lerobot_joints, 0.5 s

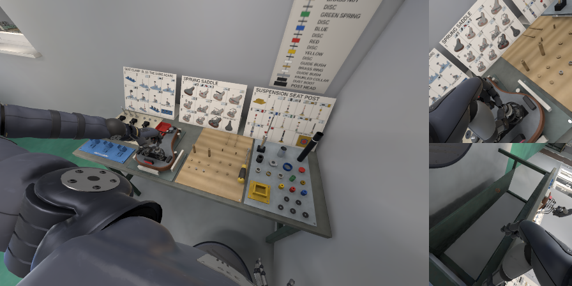R joints -50 12 -5 100 125 -31 135, 229 -163 702, 95 -2 -30, -5 98 -22, 96, tips 15 -12 123, 21 106 124, 4 106 125, -13 107 122, -28 104 102. L joints 42 112 -81 120 57 -16 39, 343 504 922, 0 0 -100, -100 -4 0, 0, tips 17 -34 106, 19 -56 108, 6 -43 74, -10 -40 66, -21 -39 59. Torso joints 739. Head 32 49. Camera 117 41 1448, 56 35 -75, 52 -85 0
{"right_j1.pos": -50.0, "right_j2.pos": 12.0, "right_j3.pos": -5.1, "right_j4.pos": 99.6, "right_j5.pos": 125.3, "right_j6.pos": -31.1, "right_j7.pos": 134.6, "right_grip.pos": 100, "right_thumb_x.pos": 15.0, "right_thumb_y.pos": -12.1, "right_thumb_z.pos": 123.1, "right_index_x.pos": 21.1, "right_index_y.pos": 105.7, "right_index_z.pos": 124.2, "right_middle_x.pos": 4.0, "right_middle_y.pos": 106.3, "right_middle_z.pos": 125.3, "right_ring_x.pos": -12.5, "right_ring_y.pos": 106.7, "right_ring_z.pos": 121.6, "right_little_x.pos": -28.1, "right_little_y.pos": 104.4, "right_little_z.pos": 102.2, "left_j1.pos": 41.6, "left_j2.pos": 111.7, "left_j3.pos": -81.1, "left_j4.pos": 119.6, "left_j5.pos": 57.2, "left_j6.pos": -15.7, "left_j7.pos": 38.6, "left_grip.pos": 0, "left_thumb_x.pos": 17.5, "left_thumb_y.pos": -34.4, "left_thumb_z.pos": 105.7, "left_index_x.pos": 18.6, "left_index_y.pos": -55.7, "left_index_z.pos": 108.1, "left_middle_x.pos": 6.3, "left_middle_y.pos": -43.1, "left_middle_z.pos": 73.7, "left_ring_x.pos": -9.8, "left_ring_y.pos": -39.8, "left_ring_z.pos": 65.6, "left_little_x.pos": -21.4, "left_little_y.pos": -39.3, "left_little_z.pos": 58.9, "t1.pos": 739.1, "pan.pos": 31.6, "tilt.pos": 48.7}

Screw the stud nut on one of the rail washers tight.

{"right_j1.pos": -50.0, "right_j2.pos": 12.0, "right_j3.pos": -5.2, "right_j4.pos": 99.7, "right_j5.pos": 125.3, "right_j6.pos": -31.0, "right_j7.pos": 134.7, "right_grip.pos": 100, "right_thumb_x.pos": 14.9, "right_thumb_y.pos": -12.0, "right_thumb_z.pos": 123.1, "right_index_x.pos": 21.1, "right_index_y.pos": 105.6, "right_index_z.pos": 124.2, "right_middle_x.pos": 3.9, "right_middle_y.pos": 106.3, "right_middle_z.pos": 125.3, "right_ring_x.pos": -12.6, "right_ring_y.pos": 106.7, "right_ring_z.pos": 121.6, "right_little_x.pos": -28.2, "right_little_y.pos": 104.3, "right_little_z.pos": 102.2, "left_j1.pos": 54.0, "left_j2.pos": 110.9, "left_j3.pos": -90.1, "left_j4.pos": 123.0, "left_j5.pos": 42.3, "left_j6.pos": -26.8, "left_j7.pos": 59.2, "left_grip.pos": 0, "left_thumb_x.pos": 18.3, "left_thumb_y.pos": -42.6, "left_thumb_z.pos": 102.7, "left_index_x.pos": 20.6, "left_index_y.pos": -47.7, "left_index_z.pos": 103.9, "left_middle_x.pos": 6.3, "left_middle_y.pos": -43.2, "left_middle_z.pos": 67.6, "left_ring_x.pos": -9.7, "left_ring_y.pos": -39.9, "left_ring_z.pos": 60.9, "left_little_x.pos": -20.9, "left_little_y.pos": -39.3, "left_little_z.pos": 54.7, "t1.pos": 739.0, "pan.pos": 31.6, "tilt.pos": 48.7}
